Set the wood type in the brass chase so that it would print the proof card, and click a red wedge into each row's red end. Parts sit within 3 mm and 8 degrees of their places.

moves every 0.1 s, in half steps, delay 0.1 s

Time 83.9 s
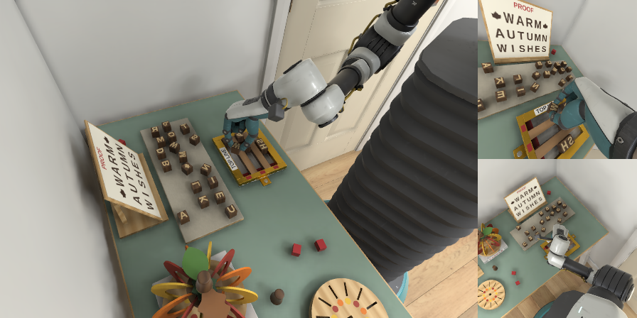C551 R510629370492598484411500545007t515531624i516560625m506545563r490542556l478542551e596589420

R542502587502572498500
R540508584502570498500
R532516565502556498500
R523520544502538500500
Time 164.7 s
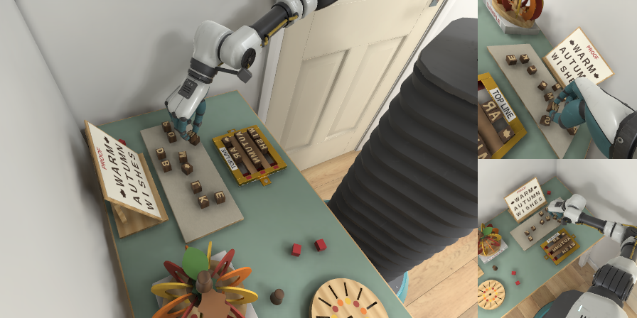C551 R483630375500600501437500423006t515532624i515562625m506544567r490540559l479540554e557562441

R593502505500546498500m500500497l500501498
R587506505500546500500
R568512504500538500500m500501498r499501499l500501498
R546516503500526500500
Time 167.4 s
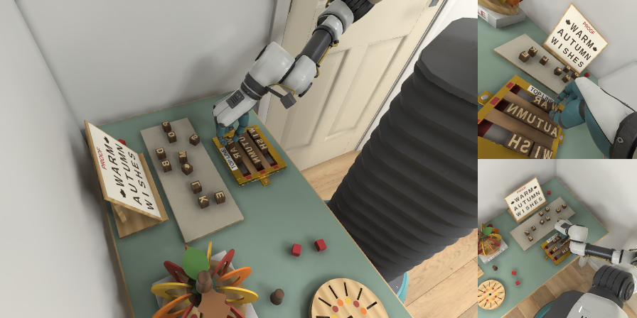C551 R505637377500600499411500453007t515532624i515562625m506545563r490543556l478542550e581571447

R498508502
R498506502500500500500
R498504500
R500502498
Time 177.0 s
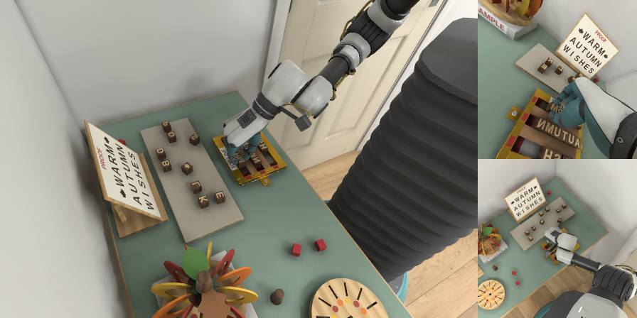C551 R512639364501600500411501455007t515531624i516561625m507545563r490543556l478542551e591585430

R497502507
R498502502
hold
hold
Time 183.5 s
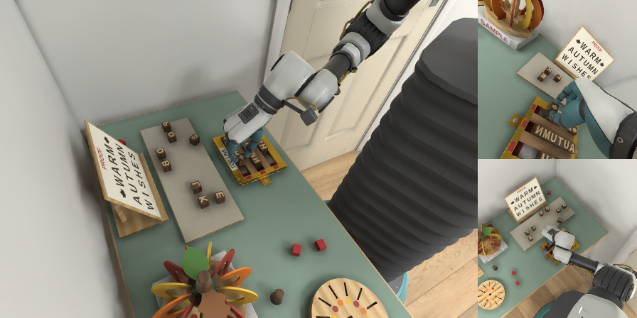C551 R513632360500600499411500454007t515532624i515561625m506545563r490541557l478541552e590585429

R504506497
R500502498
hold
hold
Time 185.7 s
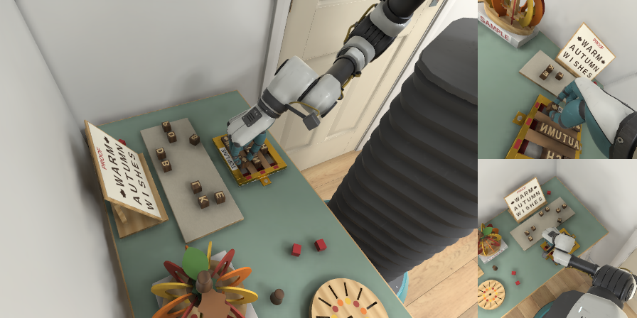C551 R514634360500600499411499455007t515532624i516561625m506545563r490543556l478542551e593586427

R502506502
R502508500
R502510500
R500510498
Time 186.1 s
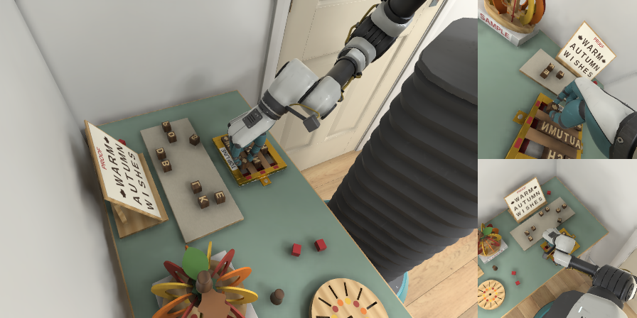C551 R514636360499600499411499455007t515532624i516561625m506545563r490543556l478542551e594586427

R500510498
R502510498
R500510500
R498508502
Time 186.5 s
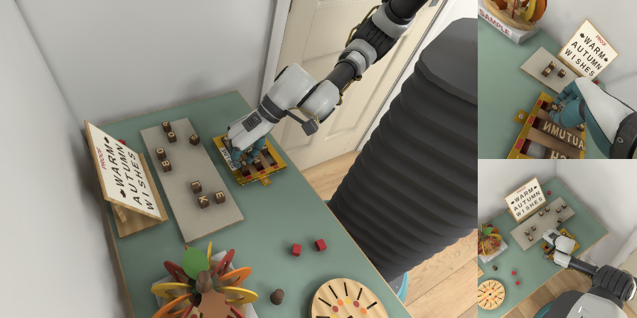C551 R514638360499600499411499455007t515532624i516561625m506545563r490543556l478542551e595587426

R498506500
R500504500
R502502498
hold
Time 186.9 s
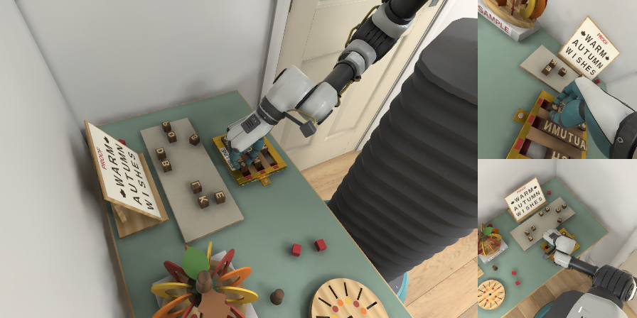C551 R514640361499600499411499455007t515532624i516561625m506545563r490543556l478542551e595587426

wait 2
R500498498t501507498i501492498
Rt500501500i500499500
Rt500498500i500502500
Rt500496500i500504500
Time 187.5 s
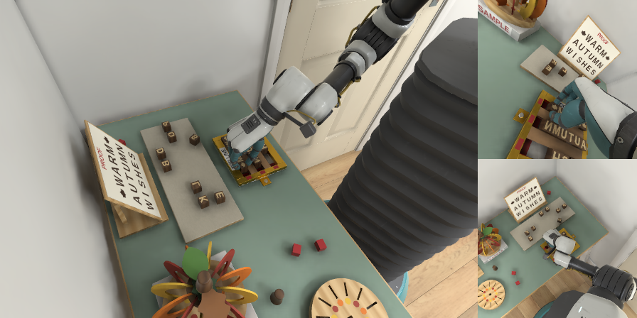C551 R514640361499600499411499455008t515531624i516562626m506545563r490543556l478542551e595587426

Rt500496500i500504500
Ri500503500
Rm500498503r500498504l500498503
R502492498m500500506r500499503l501497505
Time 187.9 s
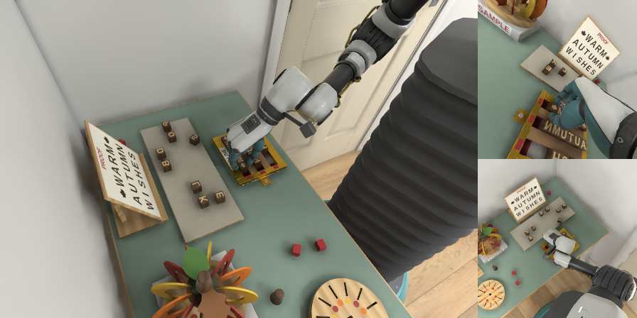C551 R514640361499600499411499455014t515527624i516566626m506545563r490543556l478542551e595587426

R502478498i499501500m500500506r500498507l500499503
R493464485m500500504r500500504l501499505
R477458460502502498500m500500502r500500504
R461466430502506498500m500500502r500500502l501499504
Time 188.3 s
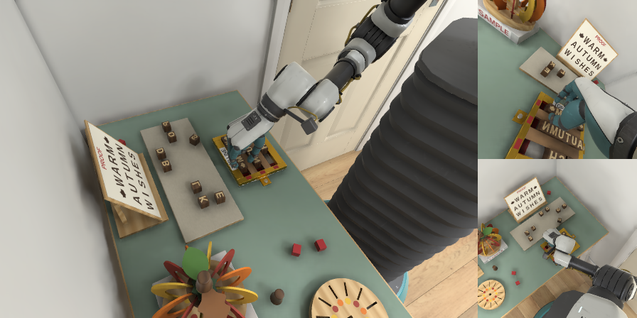C551 R513636360499600499411499455015t515527624i515568626m506544569r490541562l478540555e594587426

R446482405502508498500m500500502r500500502
R445492403500506500500m500500502
R460496425500504500500m500500502r500499501
R477500456500504500500m500500502r500499501
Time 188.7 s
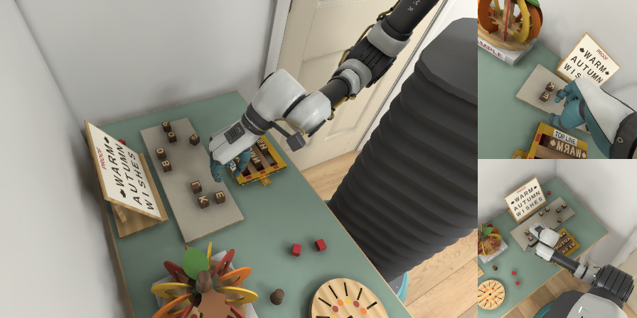C551 R504632343500600500409500459015t515526624i515568626m506544571r490541565l479539559e587592404

R490502484500502502500
R502504498m500500502
hold
R502498500
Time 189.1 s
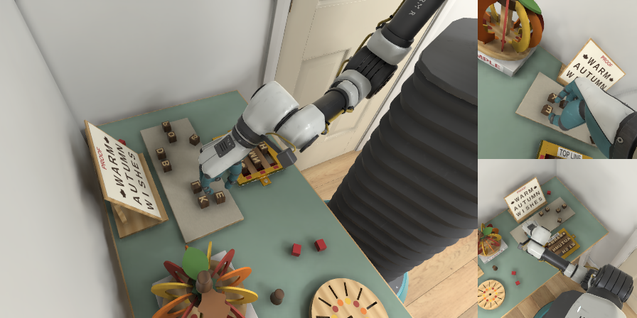C551 R500633337500600500408500460015t515526624i515568626m506544573r490540565l479539559e585592397

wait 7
R502496500
hold
hold
hold
hold
hold
hold
R502506498t501503499i501496499
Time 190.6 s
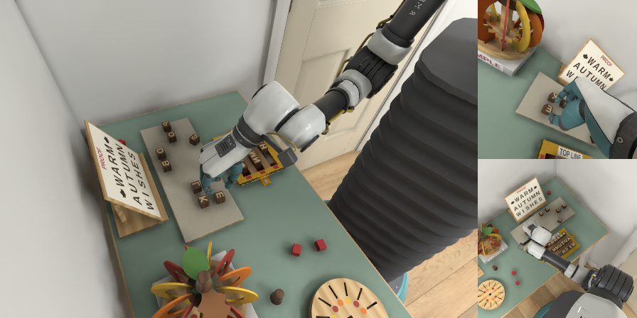C551 R500633337500600500408500460015t515526624i515568626m507544574r490540566l479539559e585592397

R504516497t501508498i501491498m500500498r500500499l500500499
R504522497t500502500i500497500m500499500r500500501l500500501
R502522498t500504499i500495499m500500499r500500499l500500499
R502516498t499496501i499504501m500500501r500500501l500500501
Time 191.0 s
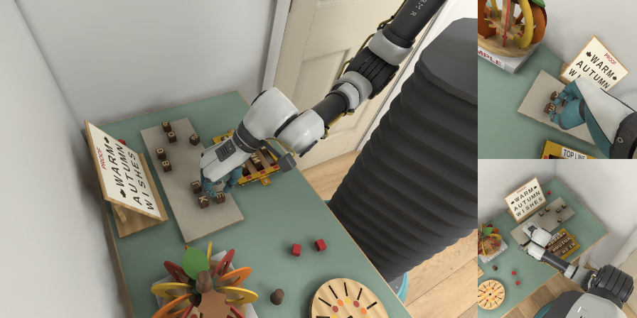C551 R501637337500600500408500460007t515531623i515562625m507543573r490540566l479539559e586592396

R502510500t500497501
Ri500504501
hold
hold
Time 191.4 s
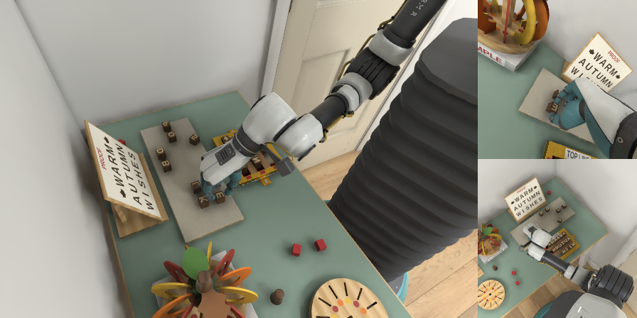C551 R501639337500600500408500460012t515528624i515566626m507544574r490540566l478539560e586592396

R502498498t500506500i500495500
hold
Rt500506500i500494500
R502498500t500502499i500496499
Rt501507498i501492498m500500499r500500499l500500498
Rt501512496i502488496m500500497r500500497l501500497
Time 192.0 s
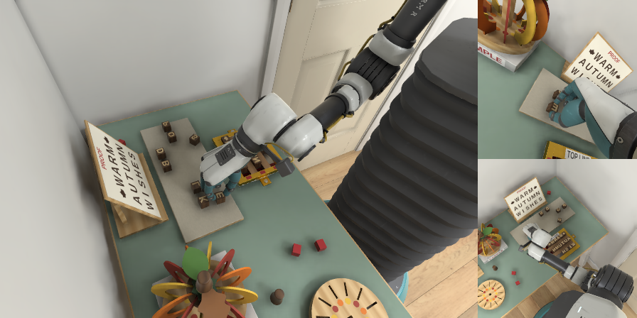C551 R501639337500600500408500460008t515531625i515562626m507544574r490540566l478539560e586592396

Rt501513496i502488496
R502490500t501514496i502487496m500500497r500500497l501501497
R502478500m500500497r500500497
R502466498m500500497l501501498
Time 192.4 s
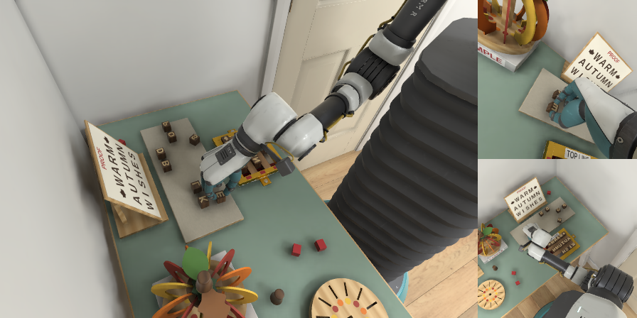C551 R501638337500600500408500460006t515532624i515561626m507544571r490540563l479539556e586592396

R502458498m500500497r500500497l500500498
R510460508
R524470528m500500497r500501497l500500498
R543482550500498500500
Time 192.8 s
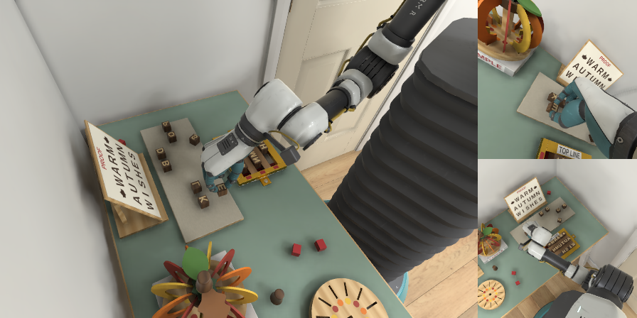C551 R502631338500600500408500460006t515532624i515562626m507544567r490540560l479540554e586592397

R561492569500496500500m500500497r500501498l500501498
R572496581500494500500
R574496583500494500500m500501497r499501498
R574498583500494498500
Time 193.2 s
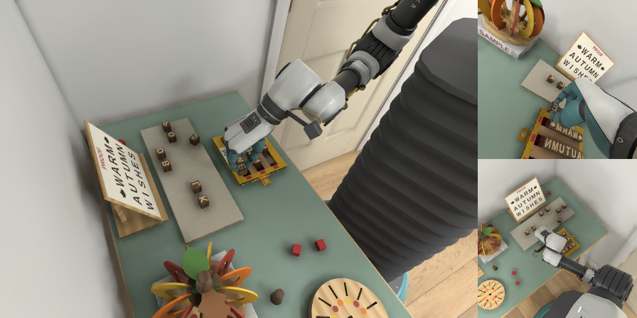C551 R514630353499600500410499457006t515532624i515562626m507544564r490541557l479541552e594591415

R571502579500494498500l500501499
R561510569
R545516550500498500500
R528518529
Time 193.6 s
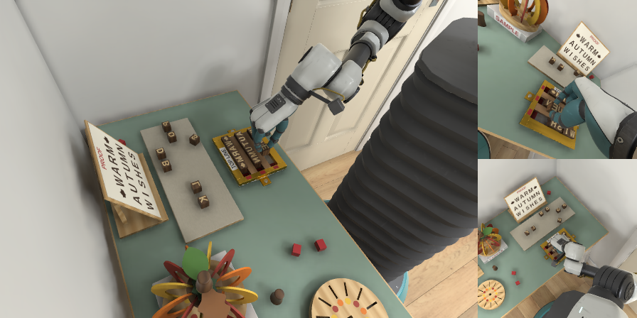C551 R528631369500600499411500455007t515532624i515562626m507545562r490542556l478542551e602580439

R510514510502498500500
hold
R499502496
hold
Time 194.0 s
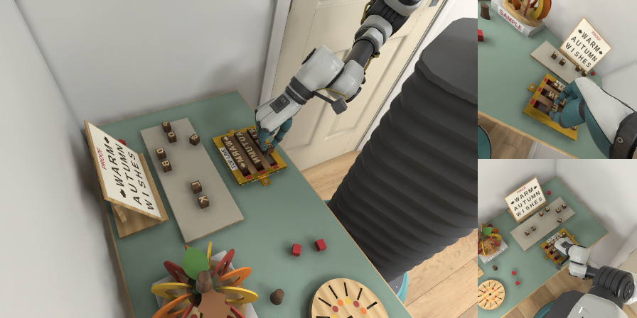C551 R530634372500600500411500454007t515532624i515562626m507545562r490542556l478542551e605577443

hold
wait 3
R499498496
R499498494
R499498496
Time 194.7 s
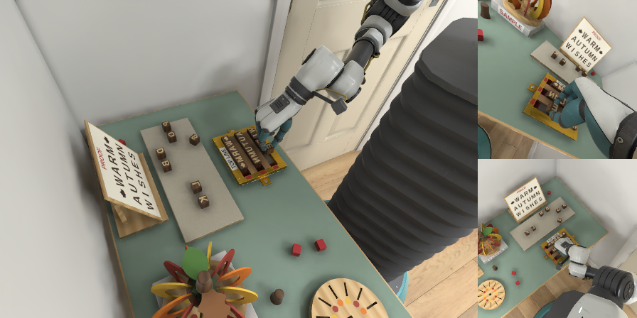C551 R530634372500600500411500454007t515532624i515562626m507545562r490542556l478542551e605577443

hold
hold
hold
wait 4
R502502498498502500500
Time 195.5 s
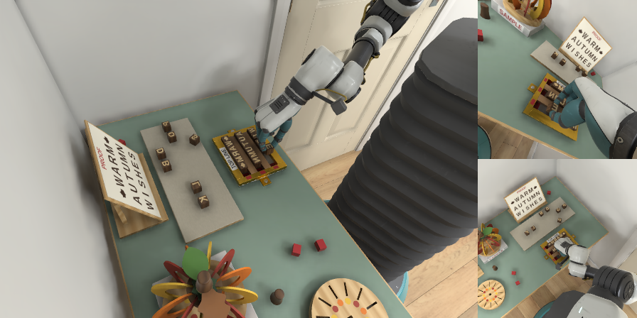C551 R530634372500600500411500454007t515532624i515562626m507545562r490542556l478542551e605577443

R502506500
R502508500498500502500
R502510498
R502510498500500500500
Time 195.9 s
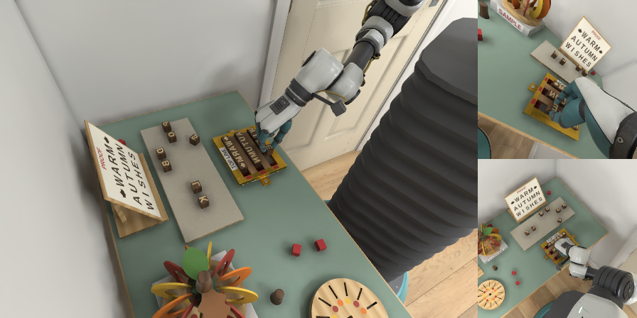C551 R530635372499600499411498454007t515532624i515562626m507545562r490542556l478542551e606577443

R499510496
R500510498
R500508498
R498504500
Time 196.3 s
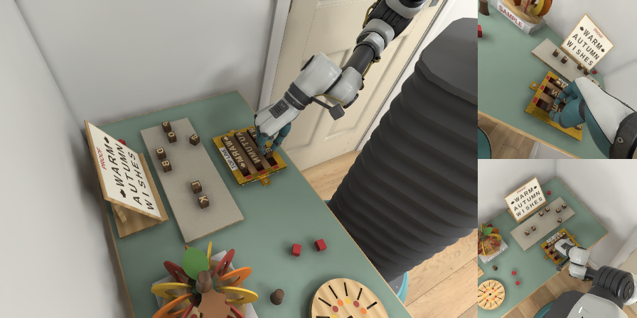C551 R530638372499600499411499454007t515532624i515562626m507545562r490542556l478542551e607578442

R496502503
R495502507
R495502507
R497502505
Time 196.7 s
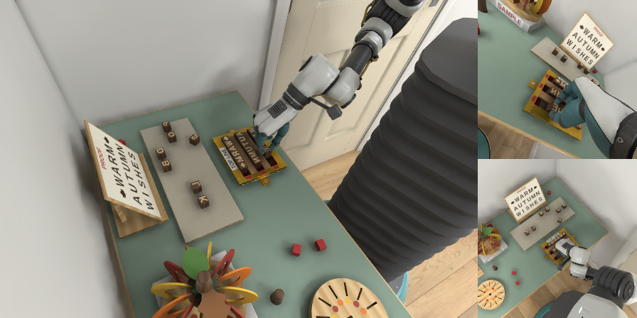C551 R530639374499600499411499454007t515532624i515562626m507545562r490542556l478542551e606578443

R498502500
hold
hold
hold
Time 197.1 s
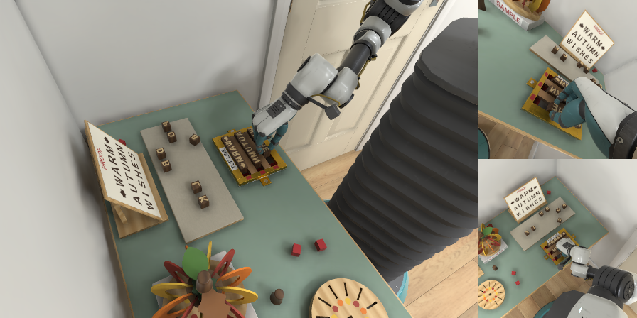C551 R529640374499600499411499454007t515532624i515562626m507545562r490542556l478542551e605577444

R500500498t501507498i501493498
Rt500499500i500499500
Rt500498500i500502500
Rt500496500i500504500
Rt500495500i500506500m500500502r500499502l500499501
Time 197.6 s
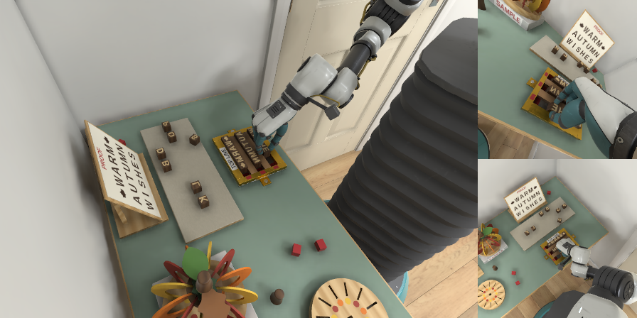C551 R529640374499600499411499454009t515530625i515563626m507545562r490542556l478542551e605577444

Rm500497504r501497503l501497503
Rt500498500m499500507r500499506l501498505
R502494498i500500499m499500506
R502480498m500500503r500500503l500500502
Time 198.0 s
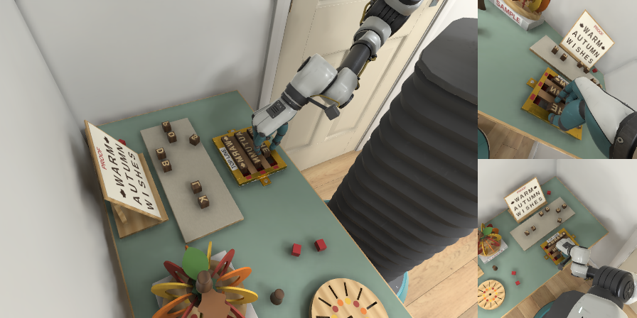C551 R529640374499600499411499454015t515526624i515568626m507543567r490540559l479539554e605577444

R491466498m500500502r500500502l500500502
R465460501502500498500m500500502r500500502
R434464507502498498500m500500502r500500502
R404478512500494498500m500500502r500500502l501500502
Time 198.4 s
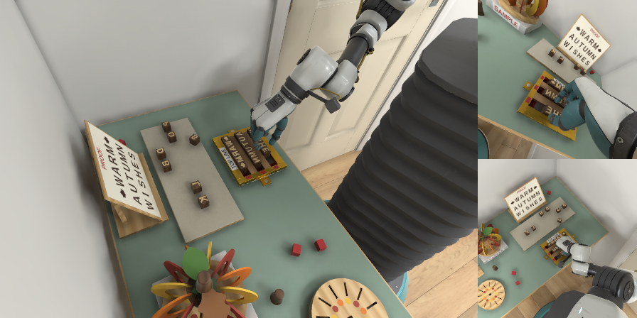C551 R527635375500600499411499454016t515525624i515568625m506544570r490540563l478539557e599574447

R395492514497486496500m500500502r500500502
R402496512493476495500m500500502r500500502
R415496511491468494500m500500502l500500501
R425496511493466493500
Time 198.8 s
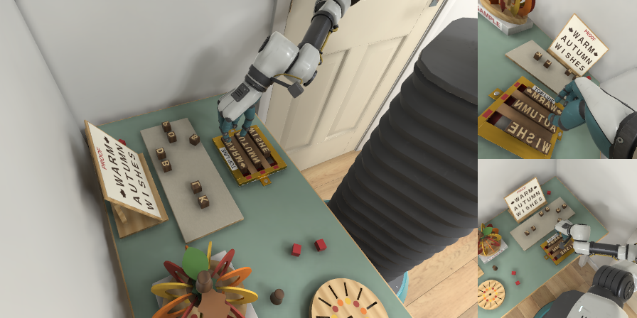C551 R506632378503600497416501445015t515525624i515568625m506544573r490540566l479539559e574561453

R432496508493468495500
R438498509493472495500
R440498508494474493500
R442498508494474493500
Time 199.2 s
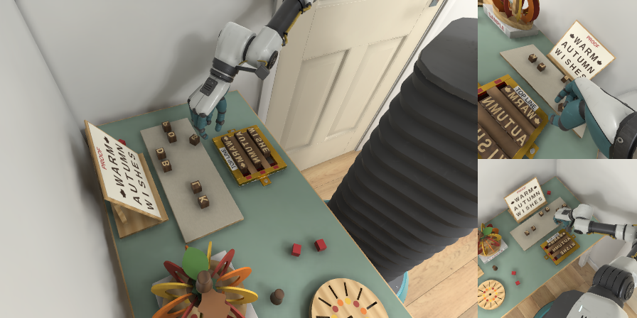C551 R492632380508599493431500427015t515525624i515568625m506543574r490540566l479539559e559553451

R448498505495474495500
R464500501495478495500
R483500497
R500502498
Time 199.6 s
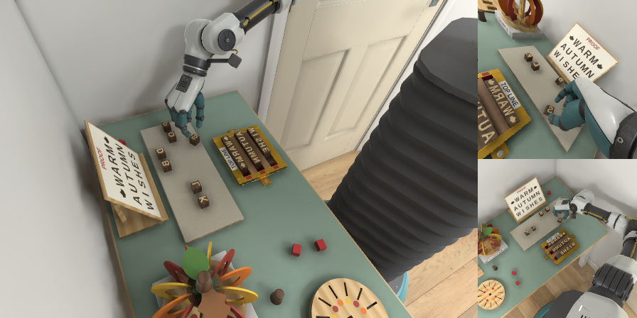C551 R480633382514599491445500417015t515525624i515568625m506543574r490540566l479539559e552556442

hold
hold
hold
hold
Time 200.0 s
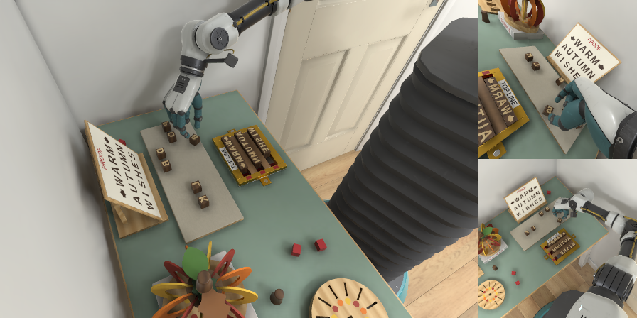C551 R480633382515598491446500416015t515525624i515568625m506543574r490540566l479539559e552557441

hold
R502496498
hold
R504496499
hold
R502496500
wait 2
R505506497500498500500
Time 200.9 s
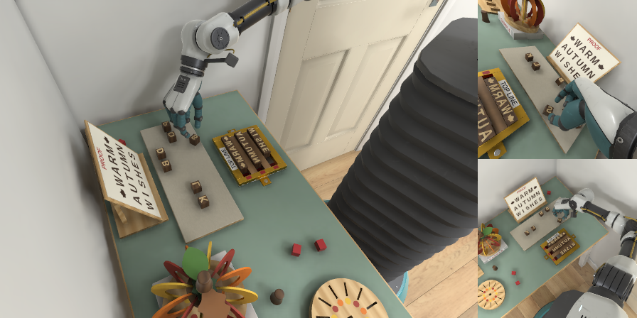C551 R480633382515598491446500416015t515525624i515568625m506543574r490540566l479539559e552557441

R507516496
R507522496
R504520497
R502514498
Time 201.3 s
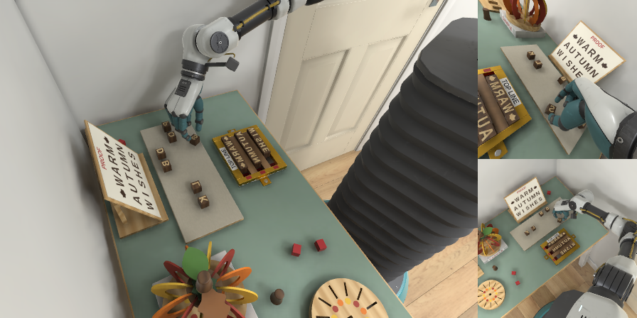C551 R481636381515598491447500415015t515525624i515568625m506543574r490540566l479539559e553559439

R502508498
R502502498
hold
hold
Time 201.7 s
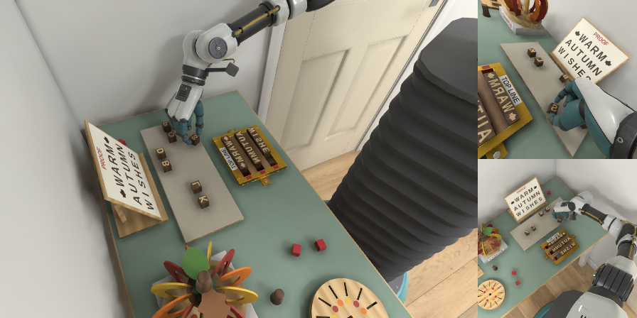C551 R481639381515598491447500415015t515525624i515568625m506543574r490540566l479539559e553562437

R502498500t501506500i500497500
R502500500
Rt500505500i500496500
Rt500504500i500496500
Rt500504500i500496500
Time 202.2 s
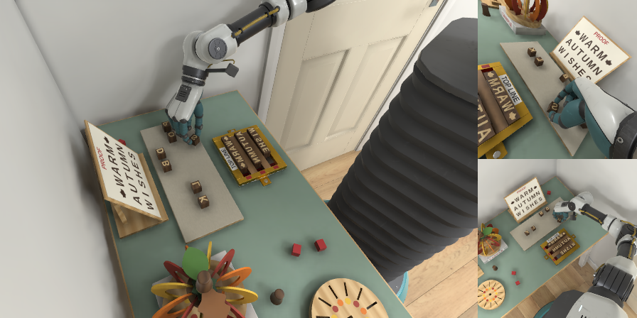C551 R481639381515598491447500415009t515531625i515565625m506543574r490540566l479539559e553562437

Rt500501500i499500500
Rt500505498i500496499r500500499
R504490497t500509497i501492498m500500497r500500497l500500498
R504478497t501512496i502488496l501500497
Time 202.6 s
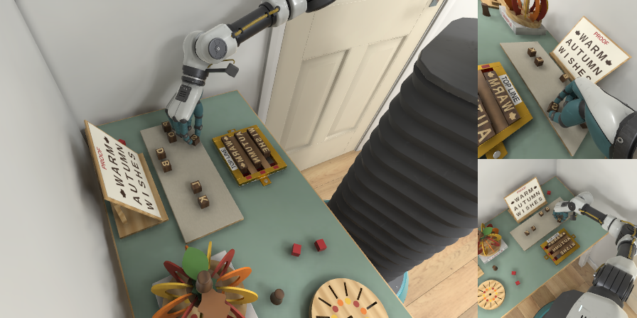C551 R481639381515598491447500415007t515532625i515564625m506544574r490540566l479539559e553562437

R502466500m500500497r500500497
R500456500t501511497i502488497m500500497r500500497l501501497
R510460498503502505500t501512497m500500497r500500497
R529472492511508512500m500500497r500500497l500500498
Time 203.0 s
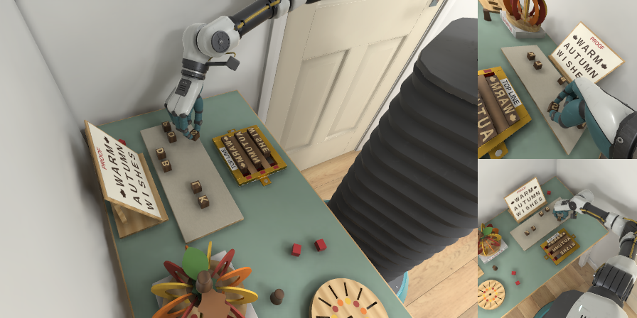C551 R481634381515598491447500415006t515533624i515563625m507544570r490540562l479539556e552557441

R545484489514512520500m500500497r500500497l500500498
R554488483512512520500
R560492482511514516500m500500497r500501497l500501498
R560496482511516516500
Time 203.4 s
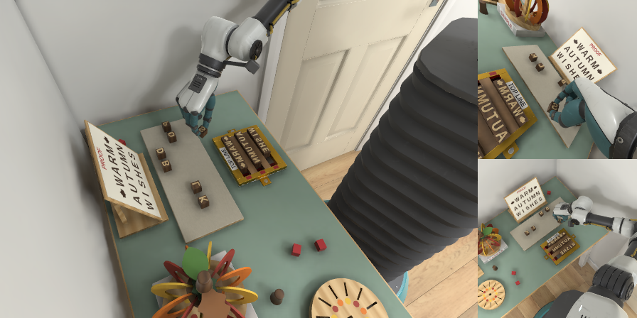C551 R488630380503600499441501419006t515533624i516563625m507544567r490540559l479540553e557552450

R560498482513518516500m500500497l500501498
R563498481511520514500
R589498476506526507500m500501498r499501499l500501499
R613498473498534498500
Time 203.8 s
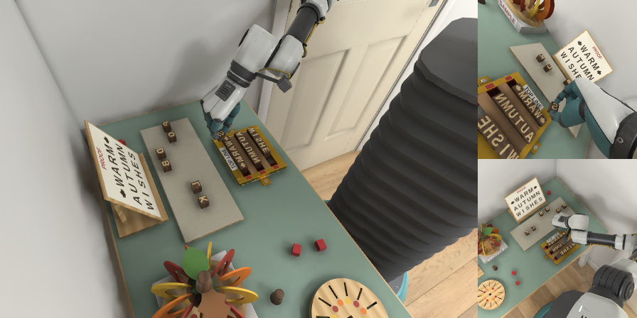C551 R501630377493599507431500428006t515533624i516563625m507544564r490541557l478541551e570561451

R621500473483538485500
R612504477469536478500r500502499
R582514483467526480500
R551518490474516485500
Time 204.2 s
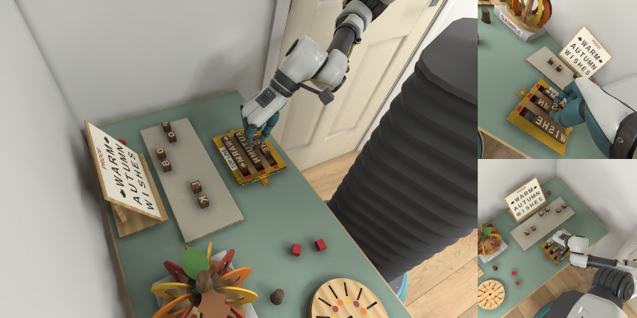C551 R525630371501600497415500448006t515533624i516563625m507545563r490542556l478542551e593572449

R521516494486506491500
R505510497
hold
hold
